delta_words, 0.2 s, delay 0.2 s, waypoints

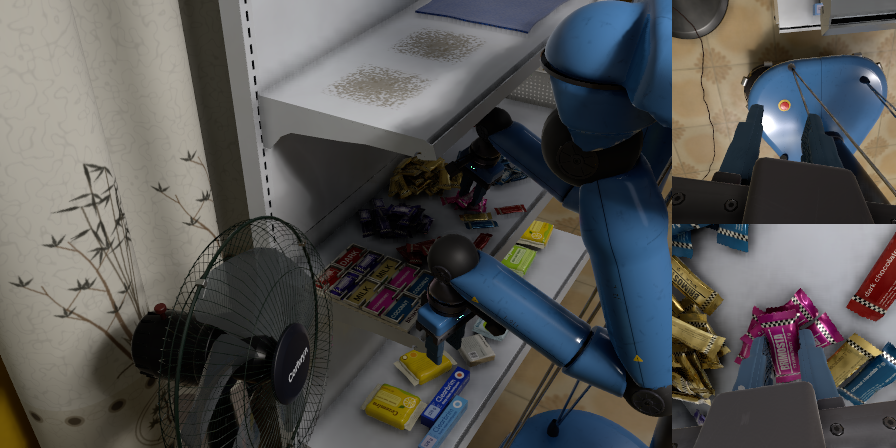R 270 926 1419, -12 95 28, 65 28 -70, 27. L 140 884 884, 0 99 17, 77 -11 63, 36. Base. Camera 1669, -3 57 82, 100 5 0

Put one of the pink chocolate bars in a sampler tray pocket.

R left 1 up 13 near 3 tipaway 0 close 10 L right 0 tipaway 0 B500500500
